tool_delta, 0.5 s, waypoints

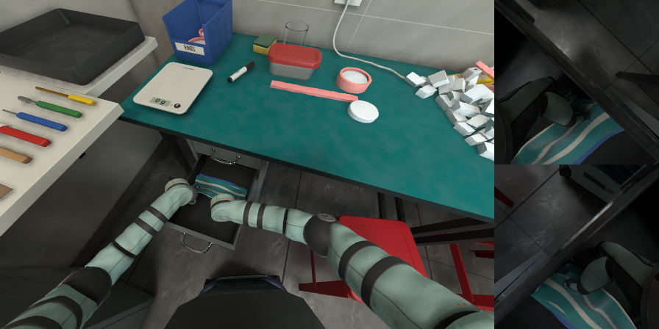R -28 700 213, 23 61 76, -18 80 -58, 5, tips 12 23 105, 19 40 105, 3 41 107. L -199 699 270, 23 60 76, 17 -80 58, 5, tips 14 -26 105, 19 -44 105, 7 -43 106. Base. Head -3 34. Camera 1096, 2 87 50, 100 -2 0

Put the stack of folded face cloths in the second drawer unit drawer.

R500497499498501499508t501499498i499515500m500516500 L501501500503500501509t499504498i499488500m497487499 B500500500 E500499
